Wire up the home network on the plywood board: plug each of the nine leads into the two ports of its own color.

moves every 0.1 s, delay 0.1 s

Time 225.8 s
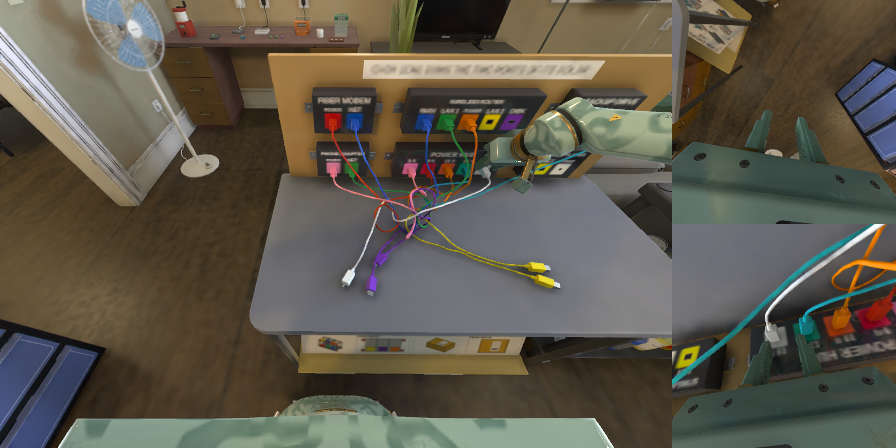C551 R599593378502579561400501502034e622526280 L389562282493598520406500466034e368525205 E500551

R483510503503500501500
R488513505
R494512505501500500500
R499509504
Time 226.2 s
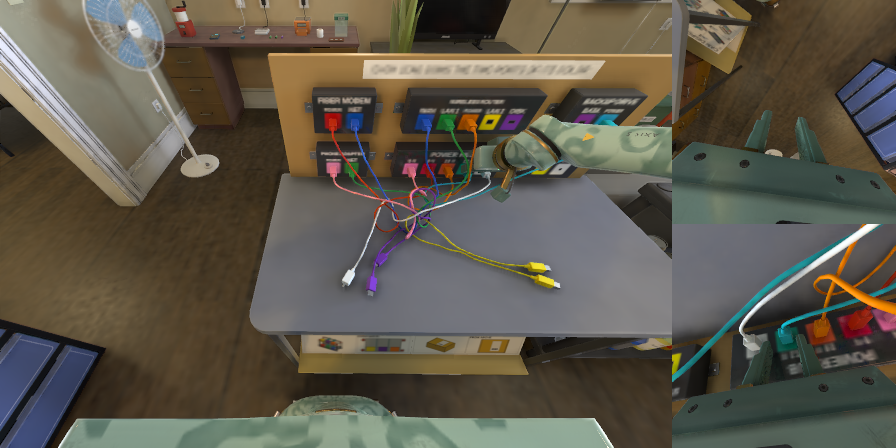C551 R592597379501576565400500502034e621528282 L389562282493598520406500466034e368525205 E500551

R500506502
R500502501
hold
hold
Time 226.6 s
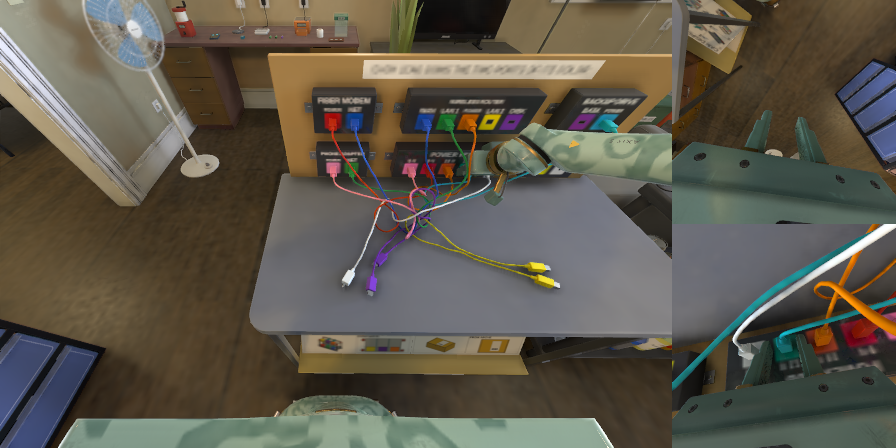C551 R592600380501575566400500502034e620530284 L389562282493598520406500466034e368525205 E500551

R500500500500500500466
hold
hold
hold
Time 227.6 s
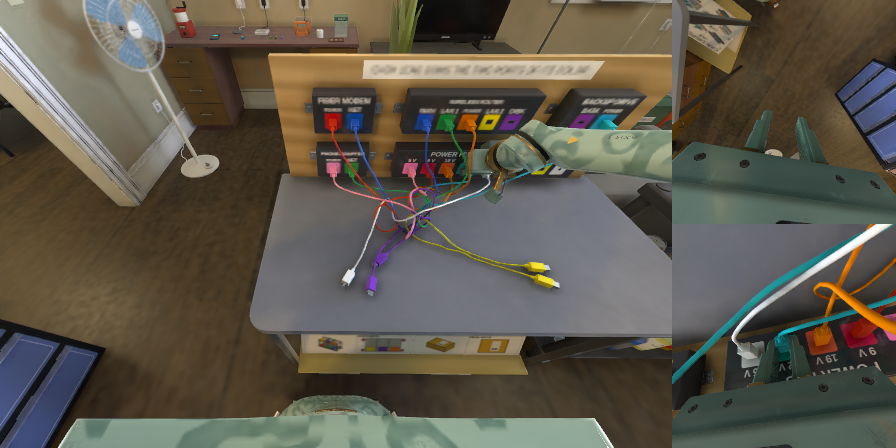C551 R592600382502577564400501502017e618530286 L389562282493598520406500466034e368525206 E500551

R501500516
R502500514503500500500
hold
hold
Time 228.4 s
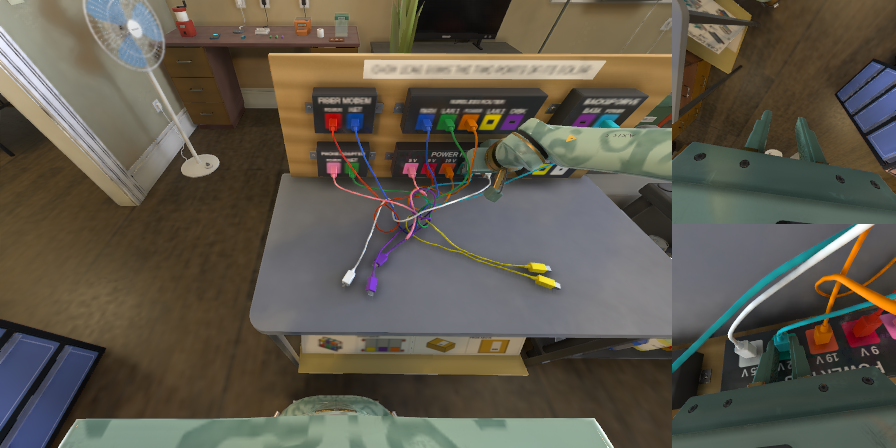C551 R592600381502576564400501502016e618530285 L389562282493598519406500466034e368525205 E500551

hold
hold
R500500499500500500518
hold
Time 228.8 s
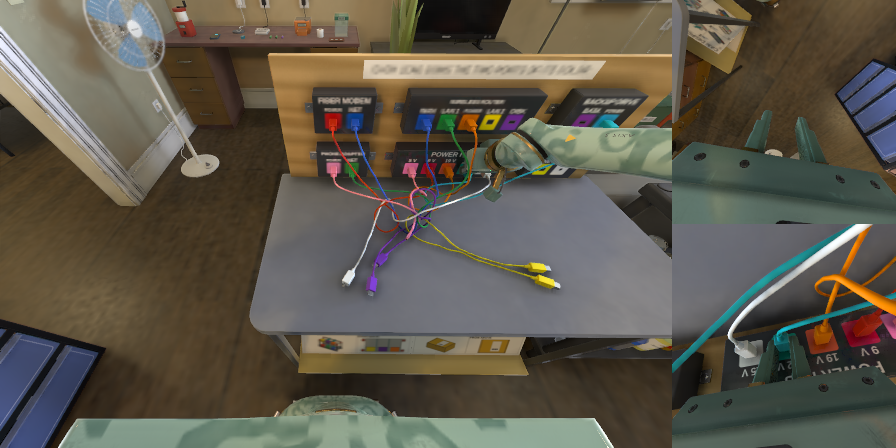C551 R592600382502576564400501502016e618530285 L389562282493598520406500466034e368525205 E500551

hold
hold
hold
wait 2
R503488496
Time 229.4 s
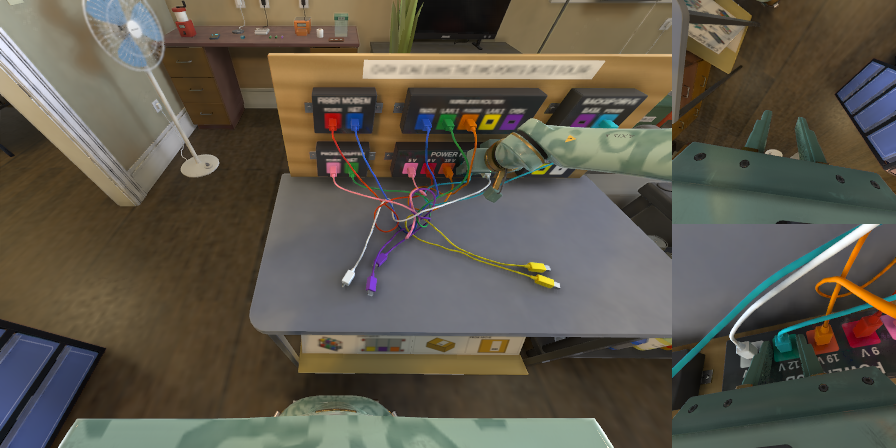C551 R592600382502577564400501502034e618530285 L389562282493598520406500466034e368525205 E500551

R508477490
R520471482499501500500
R528470475498503501500
R525469468495511505500
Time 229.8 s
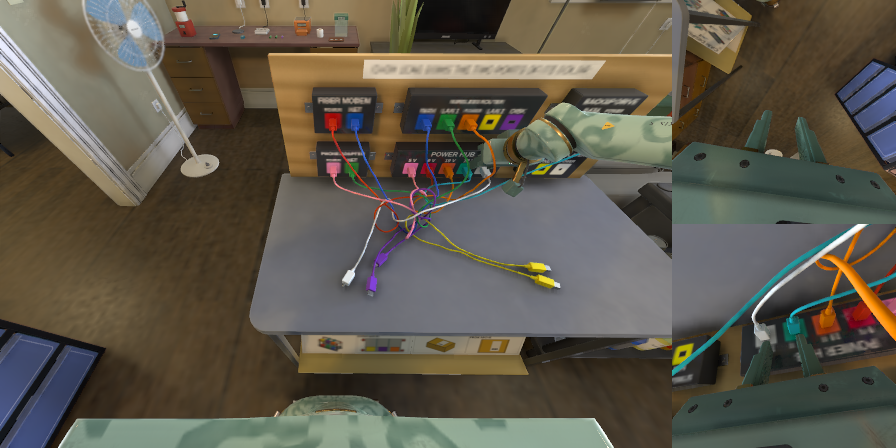C551 R598590376503577564400501504034e623526279 L389562282493598520406500466034e368525205 E500551

R515469464491520508500
R505470462488527509500
R497475461488530508500
R491482460489532507500
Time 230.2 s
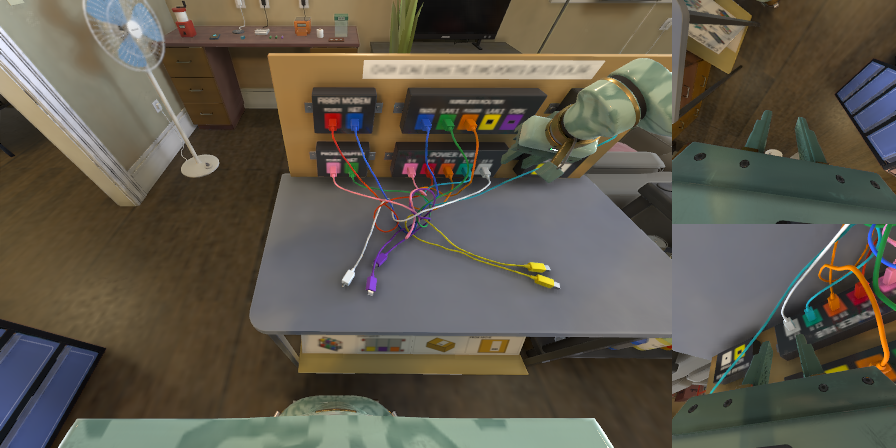C551 R603577360512585551407492535034e629520269 L389562282493598520406500466034e368525205 E500551

R487489459490533505500
R483495458491534503500
R480501459492534502500
R476506462493534500500
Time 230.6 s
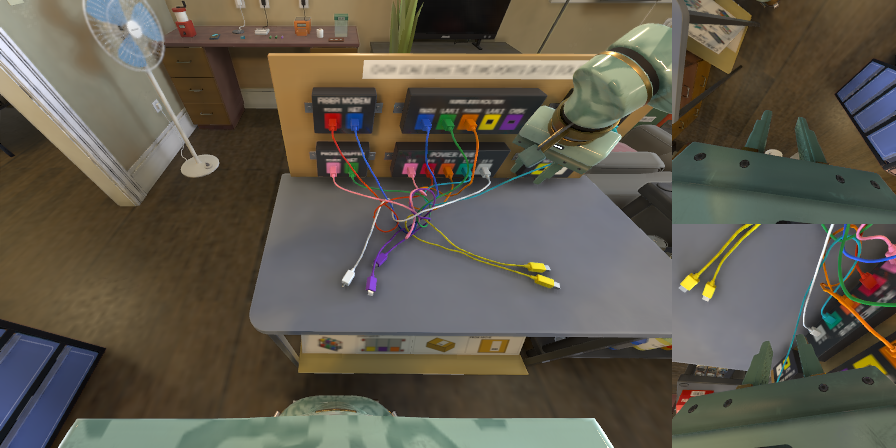C551 R597573343525592530435493575034e627514268 L389562282493598520406500466034e368525205 E500551

R474509464494535498500
R471511467495535496500
R467512470496534494500
R464512474498533492500
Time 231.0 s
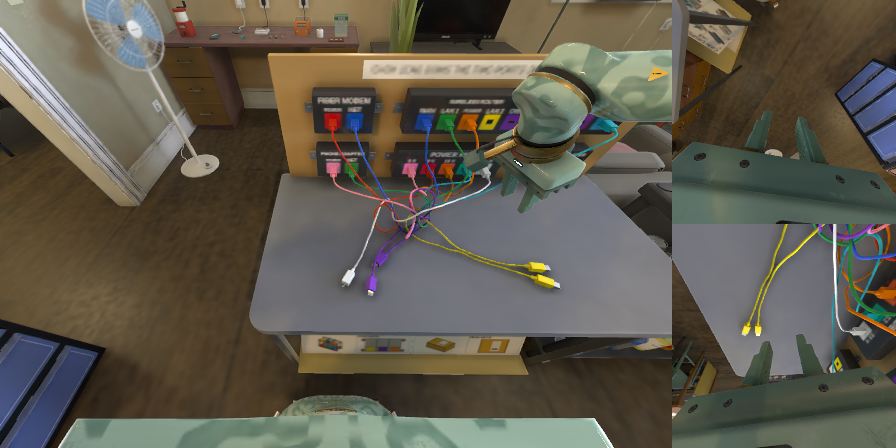C551 R585577328538592507480500598034e620510277 L389562282493598520406500466034e368525205 E500551

R462512477499532491500
R461511481499525492500
R463510485500516494500
R470508490500508497500
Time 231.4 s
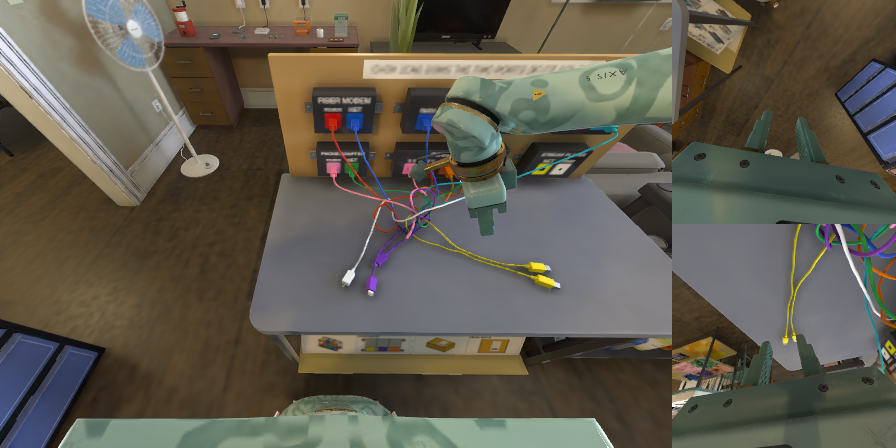C551 R568583319548587488522502598034e604511292 L389562282493598519406500466034e368525205 E500551

R479505494
R490503497
hold
hold
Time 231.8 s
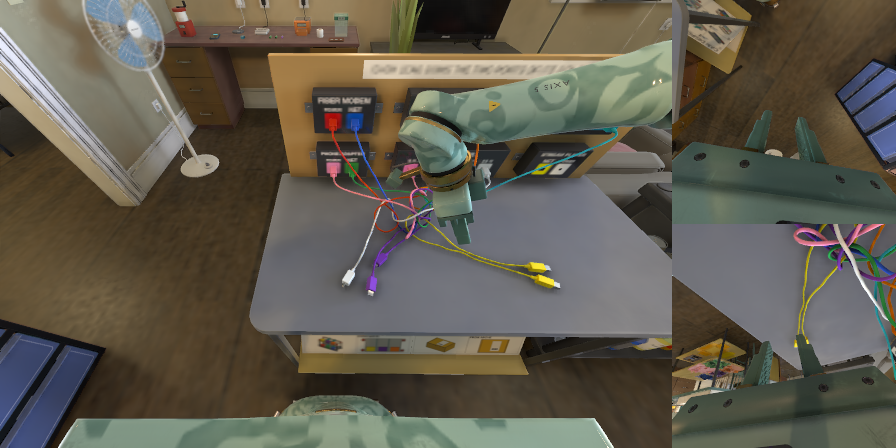C551 R561585317548586486526501597034e597513298 L389562282493598520406500466034e368525205 E500551

R500499500
hold
hold
B500497500
B500489500
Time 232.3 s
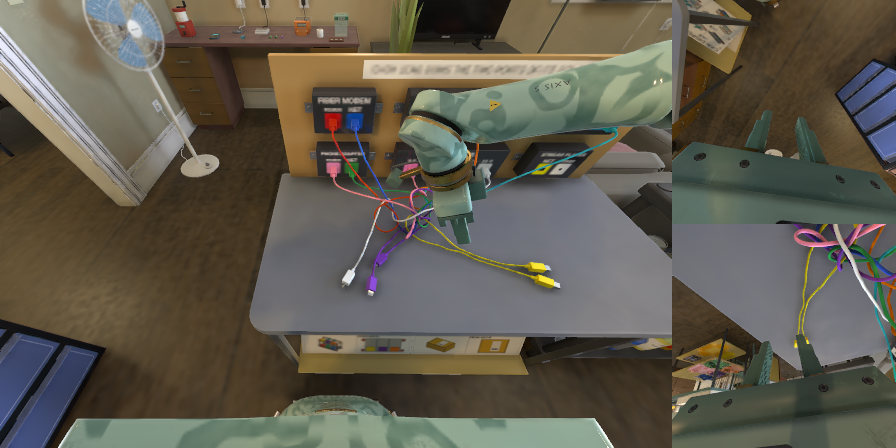C551 R561585317548586486526501597034e597513297 L389563282493598520406500466034e368525205 E500551

B500478499
B499467499
B499458499
B499451498
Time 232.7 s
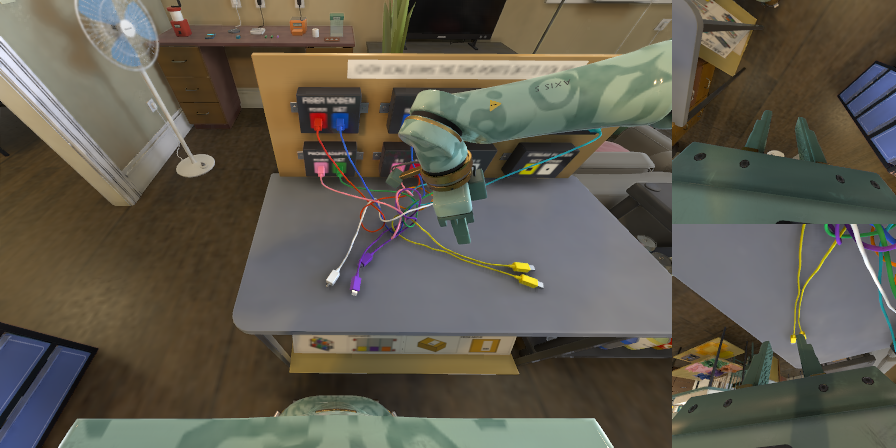C551 R561585317548586486526501597034e595513297 L389563282493598519406500466034e366525205 E500551

B499447498
B499445498
B499446498
B499449498
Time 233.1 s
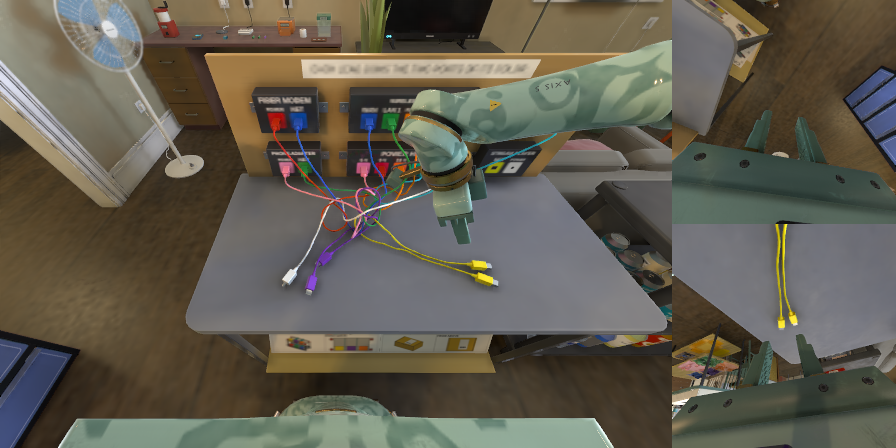C551 R560585317548586486526501597034e597513297 L389562282493598520406500466034e368525205 E500551

B499454499
B499463499
B499472499
B499484499
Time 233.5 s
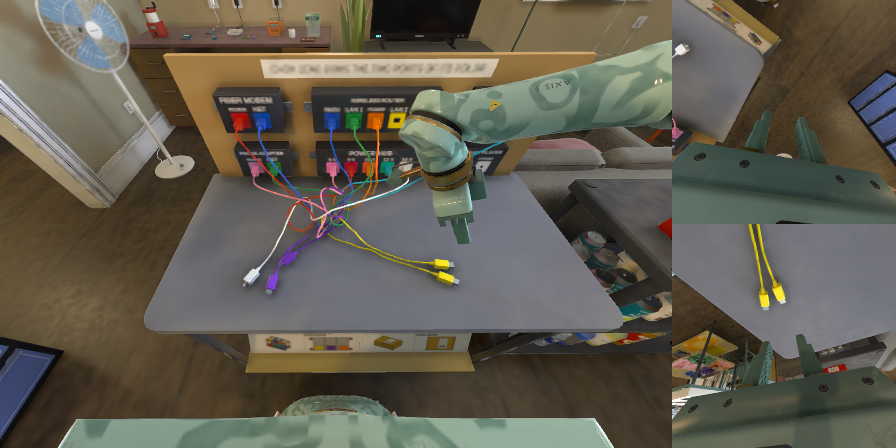C551 R560585317548587486526502597034e596513298 L389562282493598520406500466034e367525205 E500551

hold
hold
hold
hold
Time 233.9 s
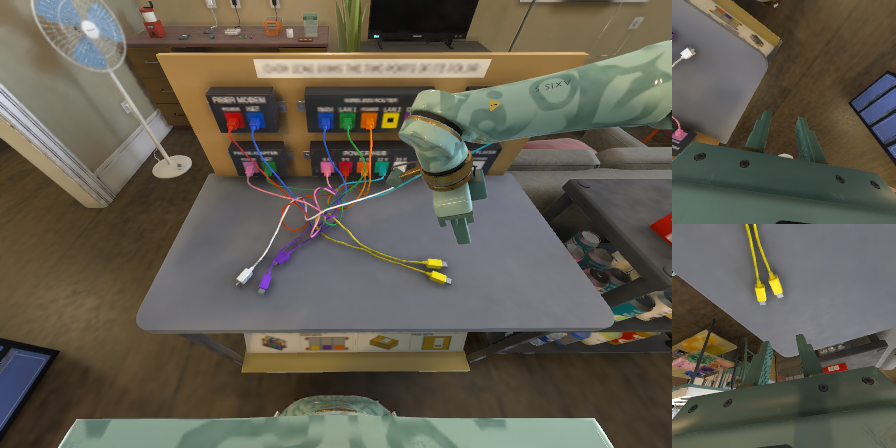C551 R561585317548586486526501597034e597513297 L389563282493598520406500466034e368525205 E500551

hold
hold
hold
hold
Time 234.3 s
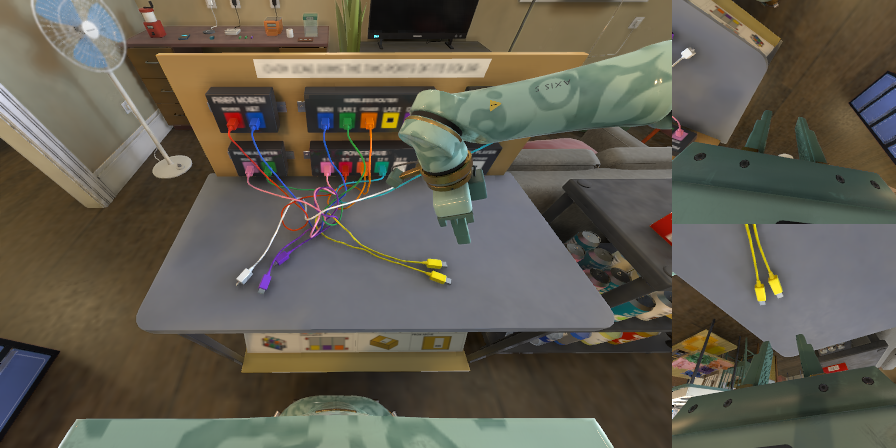C551 R561585317548586486526501597034e597513297 L389562282493598520406500466034e368525205 E500551

hold
R502508496
R503519493
R504529492500499500500
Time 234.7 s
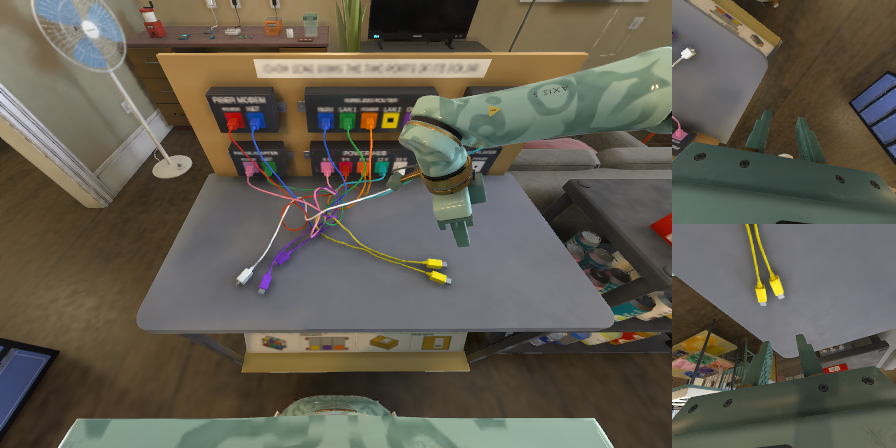C551 R561587316548586486526501597034e597514298 L389562282493598520406500466034e368525205 E500551

R503535493
R497533500500499500500
R491526508
R491516511
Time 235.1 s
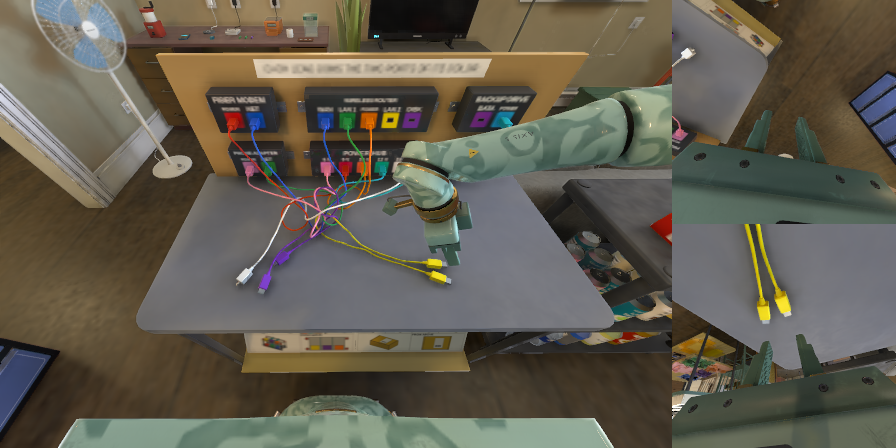C551 R561601315549586486524502597034e597523300 L389562282493598520406500466034e368525205 E500551

R493508509
R496503505
R498501502
hold
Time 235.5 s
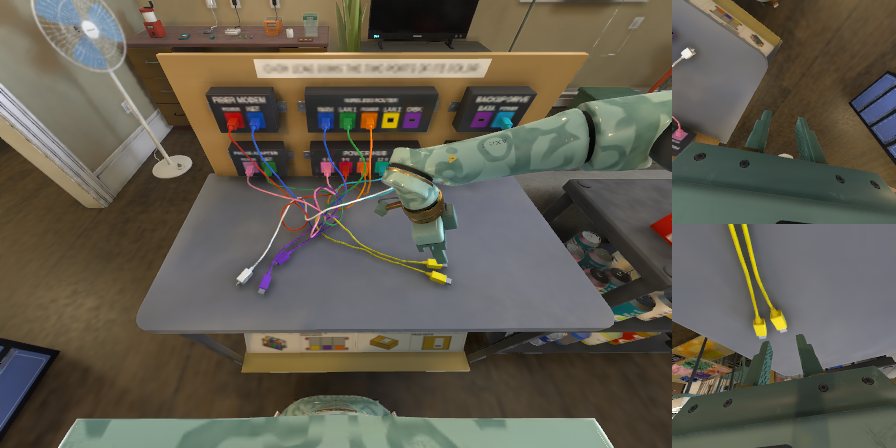C551 R558605318549586486524502597034e593526303 L389562282493598520406500466034e368525205 E500551

R500500500
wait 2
R506506498500498501493
R511512496501497501500
R508518496501497500500
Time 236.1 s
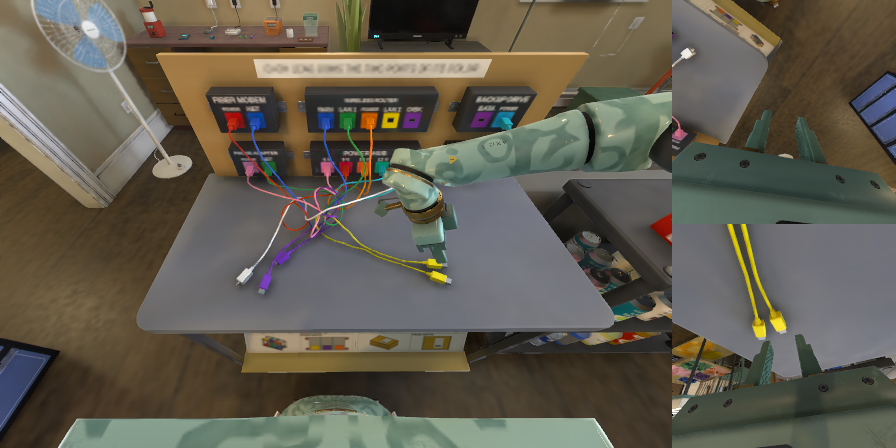C551 R559606318548587487523501597027e594527302 L389562282493598520406500466034e368525205 E500551

R502520498500498500500
R494515501
R489508503
R491504502
